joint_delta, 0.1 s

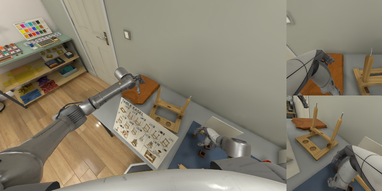R joints -34 69 -32 127 -11 -33 96, 293 -378 125, -2 31 -95, 96 -26 -10, 48, tips 13 19 134, 25 83 136, 7 83 136, -11 44 71. L joints 46 19 -51 83 41 -57 51, 692 -57 214, -19 -37 -91, -95 30 8, 104, tips 9 10 133, 25 -112 135, 6 -113 135, -11 -113 131. Torso joints 882. Base. Camera 129 -11 824, 62 -6 -78, -11 -99 0

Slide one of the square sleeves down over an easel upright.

R389446609403449663509501t500500500i500500500r499500499 L500500500499500500500500 B500500500
